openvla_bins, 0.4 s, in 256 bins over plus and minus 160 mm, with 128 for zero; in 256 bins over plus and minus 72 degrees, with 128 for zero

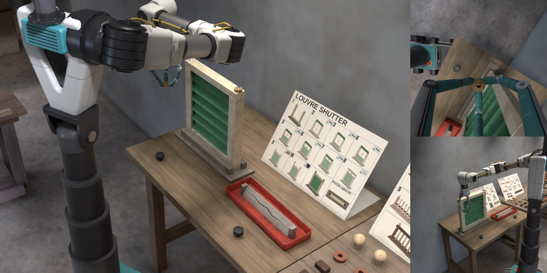R -147 -203 1949, 0 83 56, 82 -32 47, 21, tips 0 -17 198, 14 8 199, -15 9 199. Base. Camera 1206, 0 -83 -56

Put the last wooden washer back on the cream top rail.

165 69 110 128 128 128 10 128 128 128 128 128 128 128 128 128 128 128 128
